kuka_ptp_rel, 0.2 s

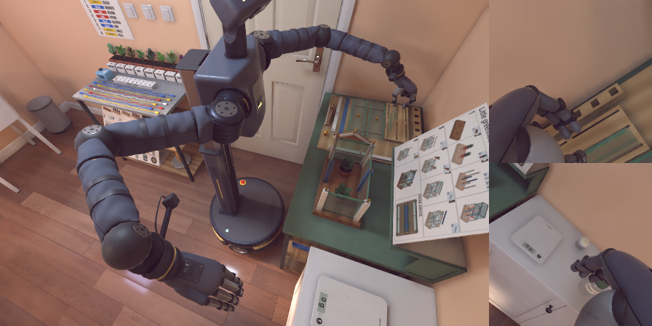R joints 75 144 -73 105 127 -66 -42, 160 -620 358, 0 0 -100, 100 0 0, 96, tips 15 -12 123, 21 106 124, 4 106 125, -13 107 122, -28 104 102. L joints 79 47 -86 68 75 -44 21, 707 319 179, 4 -7 -100, -99 11 -4, 20, tips 15 -30 124, 24 -65 125, 6 -64 125, -10 -40 66, -22 -39 60. Torso joints 774. Base. Camera 299 -697 913, -22 57 -79, 96 27 -8

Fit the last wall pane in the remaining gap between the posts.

R: PTP_REL {A1 0.03, A2 0.06, A3 0.00, A4 0.01, A5 0.02, A6 -0.03, A7 -0.04}
L: PTP_REL {A1 -1.76, A2 0.74, A3 -0.17, A4 1.29, A5 -2.23, A6 2.59, A7 1.72}
